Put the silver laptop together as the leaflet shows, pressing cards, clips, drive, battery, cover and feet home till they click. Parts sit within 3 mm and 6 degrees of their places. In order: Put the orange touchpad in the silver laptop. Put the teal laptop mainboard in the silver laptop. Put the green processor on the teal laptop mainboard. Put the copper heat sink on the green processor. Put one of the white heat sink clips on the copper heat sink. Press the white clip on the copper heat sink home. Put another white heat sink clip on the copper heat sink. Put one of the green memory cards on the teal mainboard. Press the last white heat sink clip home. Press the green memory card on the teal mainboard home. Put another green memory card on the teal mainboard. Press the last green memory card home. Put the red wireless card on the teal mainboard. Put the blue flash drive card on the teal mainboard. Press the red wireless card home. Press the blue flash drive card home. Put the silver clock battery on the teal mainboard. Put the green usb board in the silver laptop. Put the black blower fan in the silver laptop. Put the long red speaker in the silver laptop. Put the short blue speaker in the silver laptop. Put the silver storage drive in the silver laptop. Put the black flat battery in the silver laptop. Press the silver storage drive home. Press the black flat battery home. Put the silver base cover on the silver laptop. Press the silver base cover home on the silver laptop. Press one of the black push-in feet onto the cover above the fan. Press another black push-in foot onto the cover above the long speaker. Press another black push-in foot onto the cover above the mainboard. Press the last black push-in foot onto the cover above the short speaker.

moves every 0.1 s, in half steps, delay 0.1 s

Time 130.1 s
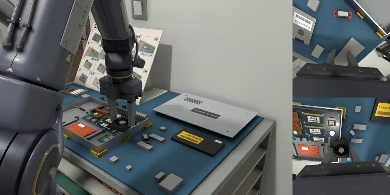C523 R483593421500600499584500446051e479482362 L402598489500600500483500402037e372486440

R428500618503510499500
R428504616503510499500
R428510616500510500500
R428514618500510500500
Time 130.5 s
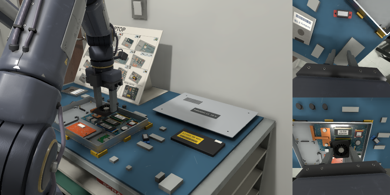C523 R468593446500600499580499440051e469492379 L402598489500600500483500402037e372486440

R434516611502508501500
R436516606504508501500
R453512577502506501500e471594554
R470508549502504501500
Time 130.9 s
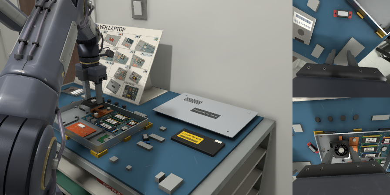C523 R454597470500600499576499435051e459512396 L402598489500600500483500402037e372486440

R488502524
hold
hold
hold
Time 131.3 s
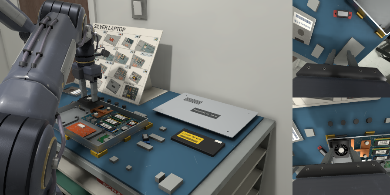C523 R449598477500600499575500434051e456521401 L402598489500600500483500402037e372485440

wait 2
R503498499
hold
R503498497
hold
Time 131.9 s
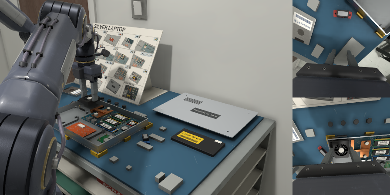C523 R450598477500600499575500434051e456521401 L402598489500600500483500402037e372486440

hold
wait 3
R499506496500502500500
R500514494
R500522494
